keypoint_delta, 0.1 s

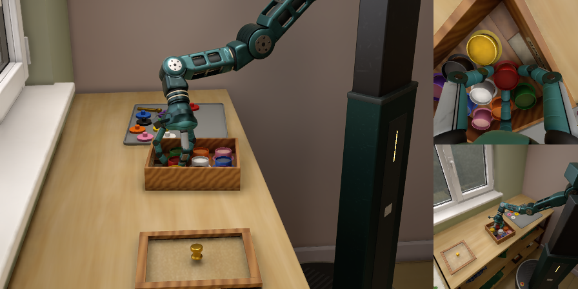R -109 668 1546, -6 99 -8, -39 5 92, 51, tips 0 -33 152, 29 17 153, -29 17 152. Base. Camera 710, 0 37 93, 100 0 0

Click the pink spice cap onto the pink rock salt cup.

R500495500501499496497500504t500500500i500500500m500500500 B500500500
